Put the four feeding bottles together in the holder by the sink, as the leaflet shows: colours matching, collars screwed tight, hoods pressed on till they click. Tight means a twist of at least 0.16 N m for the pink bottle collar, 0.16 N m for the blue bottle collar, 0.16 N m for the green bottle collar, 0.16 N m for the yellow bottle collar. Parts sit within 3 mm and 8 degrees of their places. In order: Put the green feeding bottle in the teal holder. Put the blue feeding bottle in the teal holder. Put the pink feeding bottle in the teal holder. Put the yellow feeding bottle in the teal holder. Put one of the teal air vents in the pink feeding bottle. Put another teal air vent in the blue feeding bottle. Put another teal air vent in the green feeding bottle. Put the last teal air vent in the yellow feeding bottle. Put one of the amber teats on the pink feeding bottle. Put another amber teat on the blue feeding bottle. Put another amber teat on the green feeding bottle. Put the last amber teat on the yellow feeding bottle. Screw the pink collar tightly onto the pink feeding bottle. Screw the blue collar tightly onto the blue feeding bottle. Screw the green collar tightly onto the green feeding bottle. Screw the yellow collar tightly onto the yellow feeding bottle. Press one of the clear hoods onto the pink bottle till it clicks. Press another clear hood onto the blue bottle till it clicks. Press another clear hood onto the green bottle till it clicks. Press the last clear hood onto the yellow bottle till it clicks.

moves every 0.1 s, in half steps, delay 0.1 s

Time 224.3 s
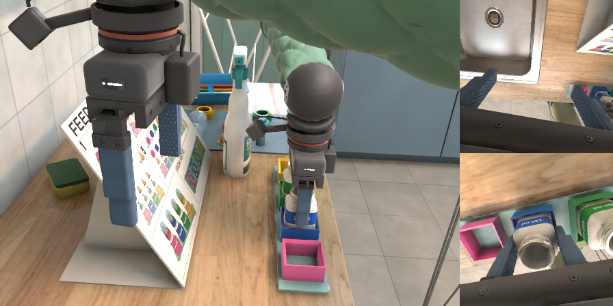C528 R532616411500600500508500600066e540547536 L481557339500600500522500598110e577505256

hold
hold
R502470500
R500438502
R496412506e486464500
R488398512
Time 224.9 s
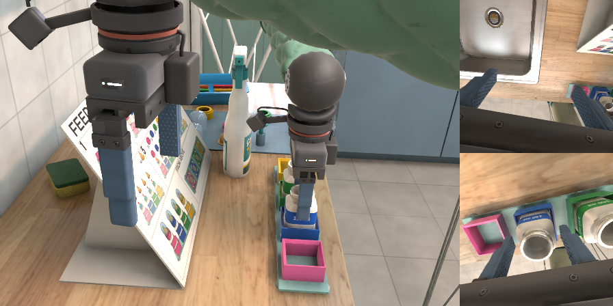C528 R532607411500600500508500600066e539541537 L481557339500600500522500598110e577505256

R476394522
R462402530
R446416542
R434428550
R424442558
